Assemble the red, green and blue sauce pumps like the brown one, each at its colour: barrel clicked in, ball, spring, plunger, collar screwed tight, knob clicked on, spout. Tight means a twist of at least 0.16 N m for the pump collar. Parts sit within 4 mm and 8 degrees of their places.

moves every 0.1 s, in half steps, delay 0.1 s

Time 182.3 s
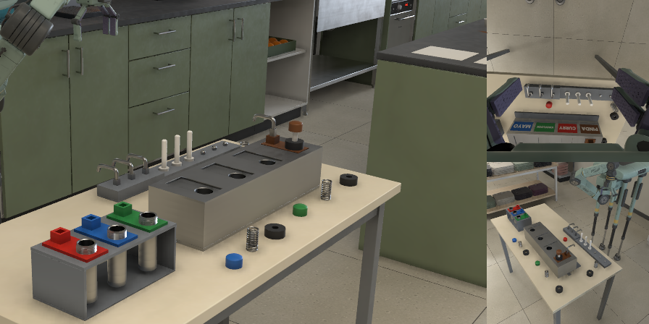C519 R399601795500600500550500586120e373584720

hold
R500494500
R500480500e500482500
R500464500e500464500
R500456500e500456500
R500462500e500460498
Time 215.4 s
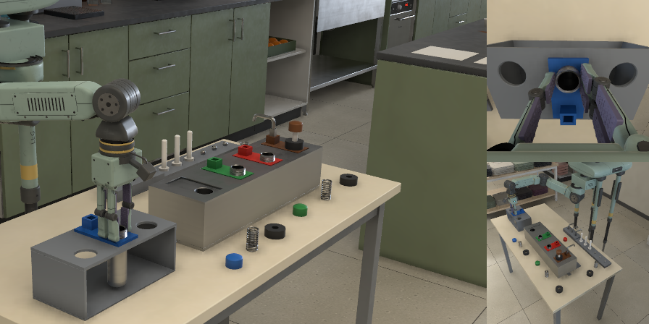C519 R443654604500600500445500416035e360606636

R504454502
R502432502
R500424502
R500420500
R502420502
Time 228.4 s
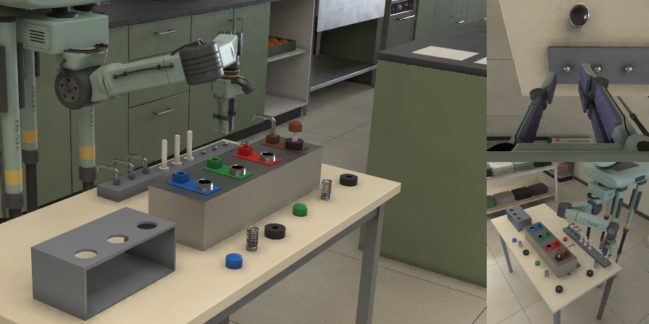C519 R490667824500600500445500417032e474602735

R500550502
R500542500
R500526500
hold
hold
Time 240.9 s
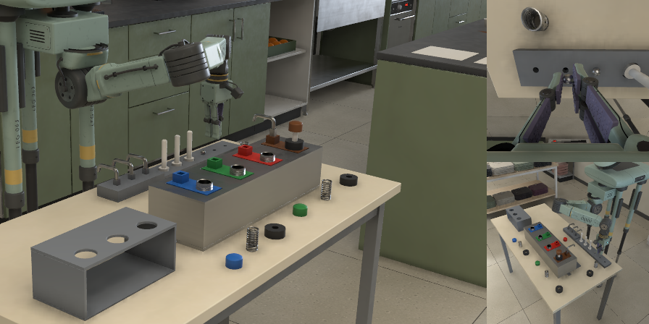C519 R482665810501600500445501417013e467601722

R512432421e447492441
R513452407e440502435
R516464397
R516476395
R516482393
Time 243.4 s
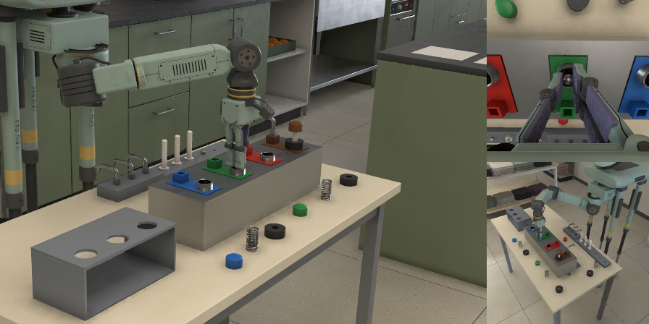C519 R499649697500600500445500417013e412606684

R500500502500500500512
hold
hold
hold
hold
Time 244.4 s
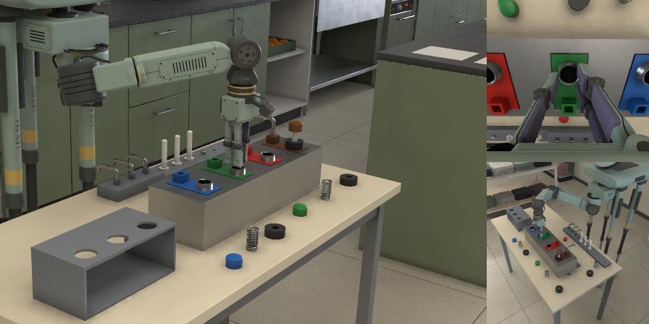C519 R499647698500600500445500417025e412606684

R482468575
R477486593
R478500599
R476510602
R475510598
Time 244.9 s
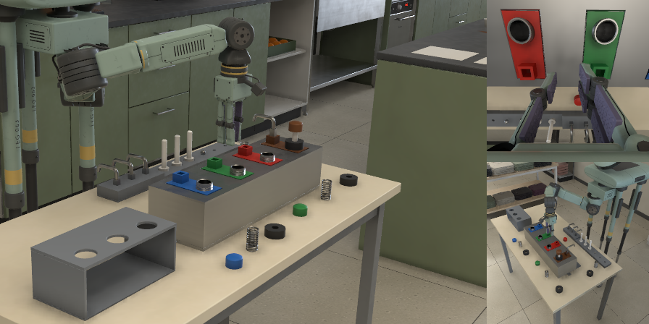C519 R494642719500600499445500417031e412600686

R476512604e522494507
R478512601e531494510
R478512599
R478510601
R476510600
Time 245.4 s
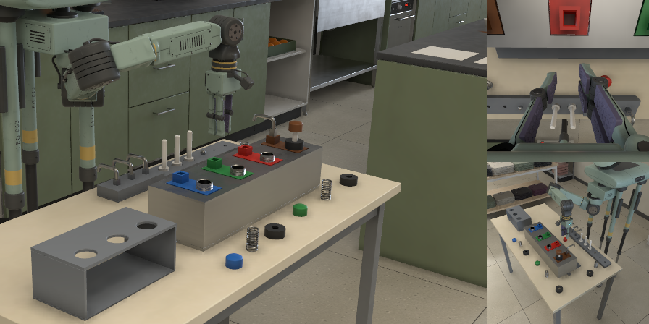C519 R487645747500600499445500417031e418597689

R478512599e551488523
R478512599e569512522
R476512602e574512528
R477512597e570498538
R478514599e580512542
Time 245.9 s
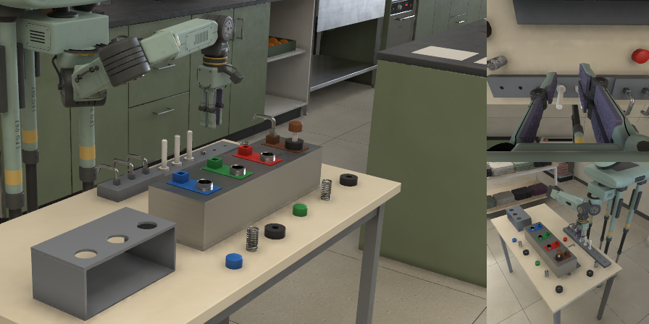C519 R481648774500600499445500417031e433595695

R477524597e581514548
R479538593e573504552
R481556581e561500551
R486568563e550510541
R492564537e533518524
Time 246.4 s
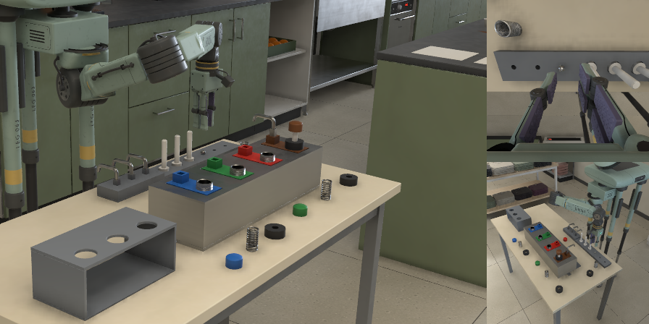C519 R475658798500600499445499417031e453596709

R495550516
R498528504
hold
hold
hold
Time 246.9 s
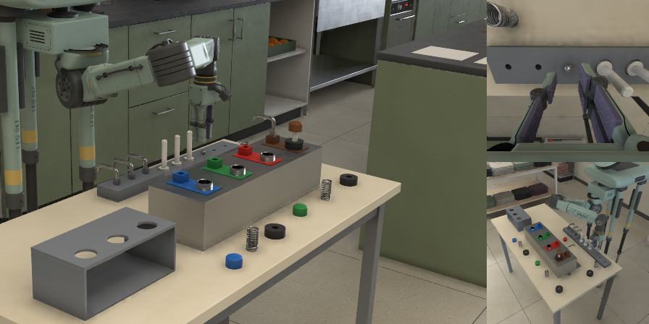C519 R474667801500600500445500417031e458599713

R500522500
R502542500
R502550500
R500542500
R498524500
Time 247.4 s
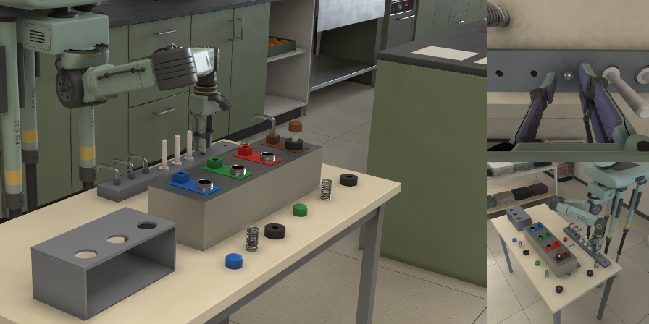C519 R474676801500600500445500417031e460601713

R500508500
hold
R500500500500500500478
hold
hold
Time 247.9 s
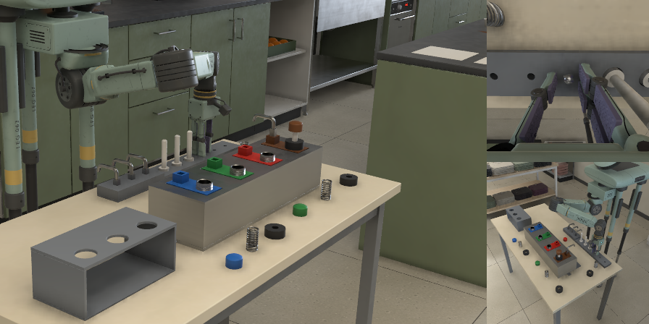C519 R474678801500600500445500417028e460603713

hold
hold
hold
hold
R502500500500500500495
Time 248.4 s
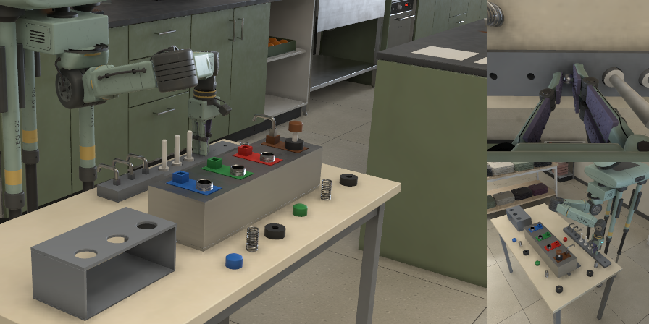C519 R474678801500600500445500417014e460603713

hold
hold
R500500500
hold
hold
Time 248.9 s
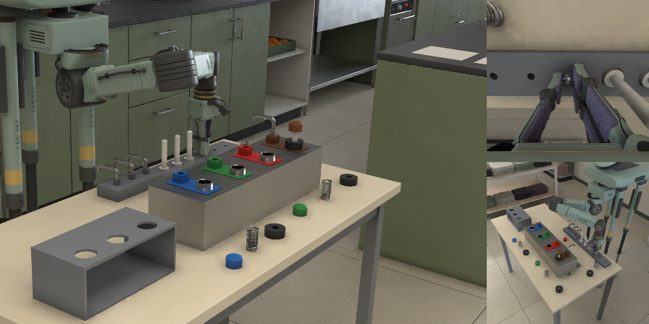C519 R474677801500600500445500417014e460603713

R500476500
R502448498
R501420486e475474485
R501406474e465474476
R501406452
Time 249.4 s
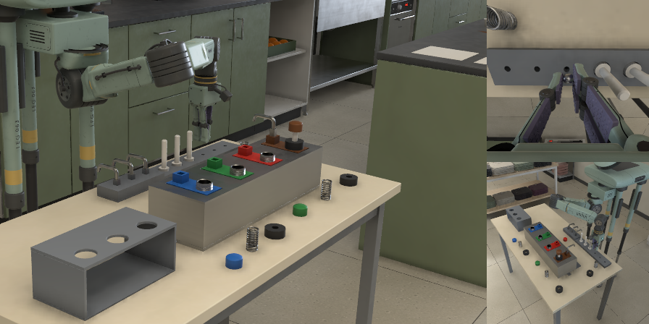C519 R475665800500600500445500417014e457599712

R502416432
R503436416
R504450402
R506466393e423526442
R506478389e425536446
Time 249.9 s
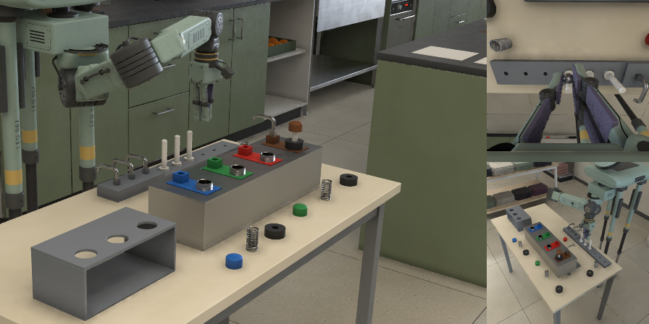C519 R476646779500600501445501417014e440596698

R506488388e419530452
R504494388e406504463
R504498386e408502471
R506500388e413496479
R508500387e419494487
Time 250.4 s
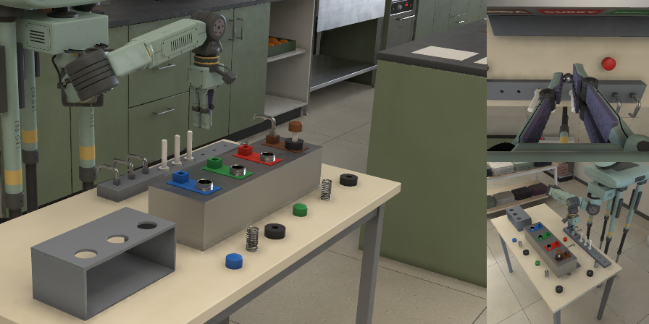C519 R477643749500600501445501417014e417602687

R506500388e431502490
R504500390e438498496
R506500388e442488499
R506498389
R506498389
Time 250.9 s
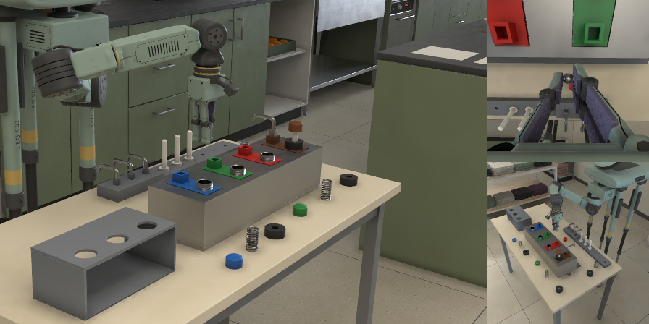C519 R479643718500600501445500417014e398601684

R506500389
R506502389e482494503
R506500388e484480507
R506498389
R506504391
